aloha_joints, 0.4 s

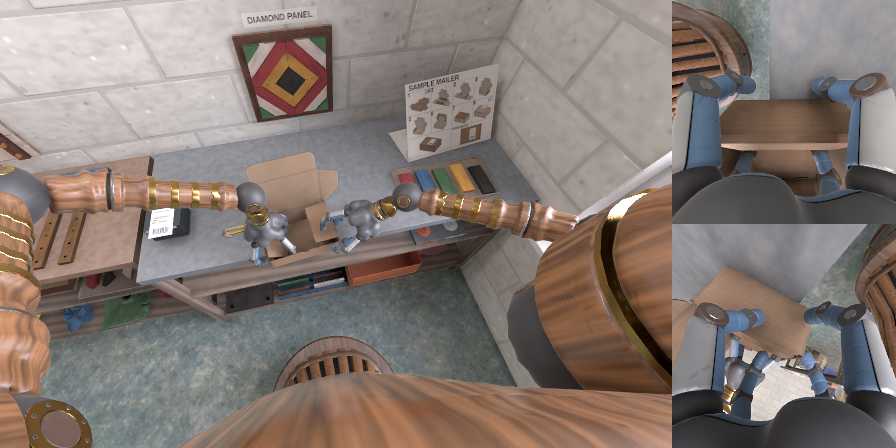R joints 74 62 -122 114 78 -40 -124, 523 -113 888, 14 68 -72, -95 29 9, 79, tips 0 -49 179, 51 0 179, 0 50 179, -51 0 179. L joints 33 80 -125 106 68 -59 -49, 551 105 840, 0 -1 -100, 65 76 -1, 112, tips 0 64 179, 64 0 179, -1 -67 179, -63 1 178. Torso joints 465. Base. Camera 99 -18 1693, 49 -11 -86, -22 -97 0
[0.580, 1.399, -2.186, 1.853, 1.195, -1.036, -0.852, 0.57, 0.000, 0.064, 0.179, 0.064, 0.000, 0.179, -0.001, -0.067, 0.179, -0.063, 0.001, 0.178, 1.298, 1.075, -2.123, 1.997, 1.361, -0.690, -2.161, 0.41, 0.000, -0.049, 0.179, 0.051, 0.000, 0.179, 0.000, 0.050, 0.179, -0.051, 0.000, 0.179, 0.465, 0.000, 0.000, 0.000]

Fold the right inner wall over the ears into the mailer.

[0.551, 1.394, -2.203, 1.832, 1.184, -1.062, -0.837, 0.48, 0.000, 0.065, 0.179, 0.064, 0.000, 0.179, 0.005, -0.057, 0.179, -0.068, 0.000, 0.180, 1.226, 1.073, -2.089, 2.047, 1.123, -0.802, -1.830, 0.41, 0.000, -0.050, 0.179, 0.051, 0.000, 0.179, 0.000, 0.050, 0.179, -0.051, 0.000, 0.179, 0.464, 0.000, 0.000, 0.000]
